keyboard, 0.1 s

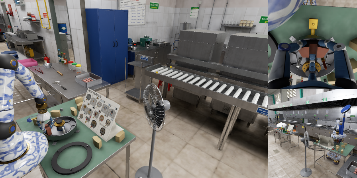R -638 784 890, -7 100 -6, -33 3 94, 43, tips 0 -27 146, 24 15 146, -29 17 147. Base. Camera 880, 1 44 90, 100 -3 0

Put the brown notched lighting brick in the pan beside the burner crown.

> f4 x15
